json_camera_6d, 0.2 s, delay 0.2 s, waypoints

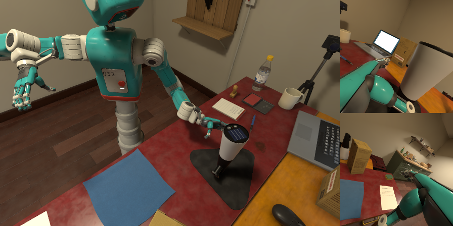R -330 -33 490, 35 82 45, 1 48 -88, 63, tips 10 -25 70, 14 87 70, 3 88 71, -9 88 68, -20 83 55. L 182 81 659, 29 78 -55, -95 20 -23, 63, tips 10 25 70, 13 -89 71, 2 -88 71, -8 -88 68, -21 -83 54. Camera 666, 4 -73 -69
{"right": {"position": [-0.330, -0.033, 0.490], "rotation": [0.935, -0.313, -0.166, 0.005, 0.479, -0.878], "gripper": 0.063, "thumb": [0.010, -0.025, 0.070], "index": [0.014, 0.087, 0.070], "middle": [0.003, 0.088, 0.071], "ring": [-0.009, 0.088, 0.068], "little": [-0.020, 0.083, 0.055]}, "left": {"position": [0.182, 0.081, 0.659], "rotation": [0.070, -0.589, -0.805, -0.953, 0.198, -0.227], "gripper": 0.063, "thumb": [0.010, 0.025, 0.070], "index": [0.013, -0.089, 0.071], "middle": [0.002, -0.088, 0.071], "ring": [-0.008, -0.088, 0.068], "little": [-0.021, -0.083, 0.054]}}

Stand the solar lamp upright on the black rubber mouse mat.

{"right": {"position": [-0.329, -0.033, 0.490], "rotation": [0.936, -0.313, -0.162, 0.010, 0.481, -0.877], "gripper": 0.063, "thumb": [0.010, -0.025, 0.069], "index": [0.014, 0.087, 0.070], "middle": [0.003, 0.088, 0.071], "ring": [-0.009, 0.088, 0.068], "little": [-0.020, 0.083, 0.054]}, "left": {"position": [0.168, 0.046, 0.686], "rotation": [0.128, -0.412, -0.902, -0.952, 0.203, -0.228], "gripper": 0.063, "thumb": [0.010, 0.025, 0.070], "index": [0.014, -0.089, 0.069], "middle": [0.002, -0.088, 0.071], "ring": [-0.008, -0.088, 0.068], "little": [-0.021, -0.083, 0.054]}}
